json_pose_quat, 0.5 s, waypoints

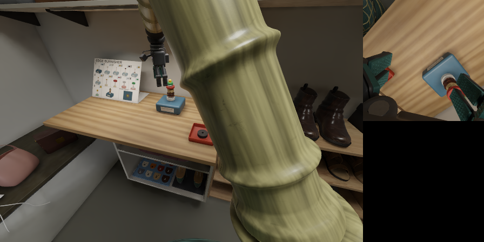R 799 -254 248, 0 0 -100, 98 -20 0, 112. Head -27 36. Camera 129 -40 502, 72 -36 -59, -45 -89 0
{"arm": {"position": [0.799, -0.254, 0.248], "rotation": [0.002, 0.773, 0.634, -0.001], "gripper": 0.112}, "head": [-0.465, 0.629]}

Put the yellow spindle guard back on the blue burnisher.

{"arm": {"position": [0.798, -0.252, 0.248], "rotation": [0.002, 0.773, 0.634, -0.002]}}
